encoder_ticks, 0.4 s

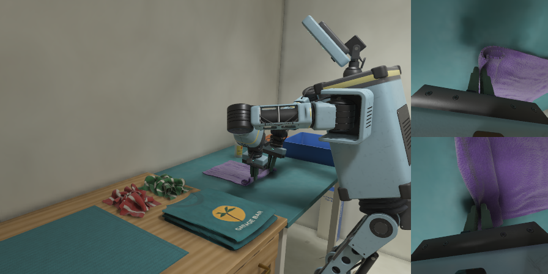R joints 110 24 -120 105 -104 50 -3, 440 -63 836, 11 19 -98, 99 -1 11, 9. L joints 106 33 -116 109 73 -53 -8, 436 102 837, 10 -20 -98, 99 1 10, 5. Torso joints 465. Base. Camera -267 1374 1381, 60 -76 -24, -78 -62 2
3295,2322,680,3246,861,2612,2011,9,3252,2421,733,3288,2880,1444,1958,5,465,0,0,2048

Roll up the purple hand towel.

3277,2332,708,3246,1040,2658,1912,6,3248,2423,742,3287,3056,1404,1880,3,465,0,0,2048
